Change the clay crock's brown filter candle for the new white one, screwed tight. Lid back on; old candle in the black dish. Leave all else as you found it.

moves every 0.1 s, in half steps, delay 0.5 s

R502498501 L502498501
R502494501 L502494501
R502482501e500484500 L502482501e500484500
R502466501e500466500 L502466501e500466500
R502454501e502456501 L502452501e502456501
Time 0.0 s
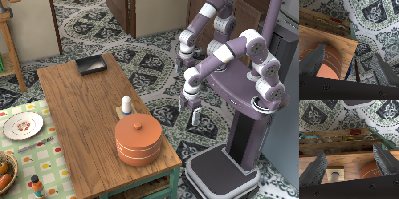C541 R548754588500600500550500413094e594660625 L548761521499600500550500414094e608670537

R504448502e503458503 L504448502e504456502
R504450502e503458503 L502450501e504456502
R502456501e500458500 L502458501e500458500
R502458501e498458499 L502458501e500458500
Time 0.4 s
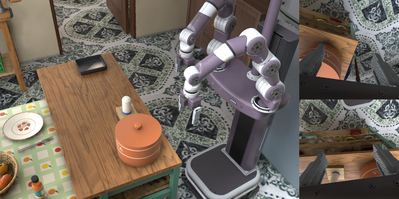C541 R548751588500600500550500413094e594658626 L548758521499600500550500414094e608669537

R502458501e500458500 L502456501e500458500
R503456499e500458500 L502456501e500458500
R502460501e498458499 L504460502e500460500
R502470501e495460496 L504470502e496464498
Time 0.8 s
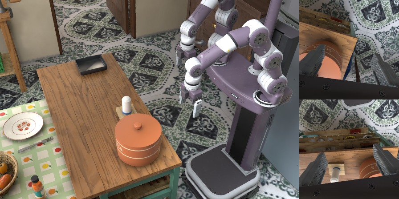C541 R548741588500600500550500413094e595649626 L548747521499600500550500414094e608659538

Re495476496 L502486501e496478498
hold
hold
hold
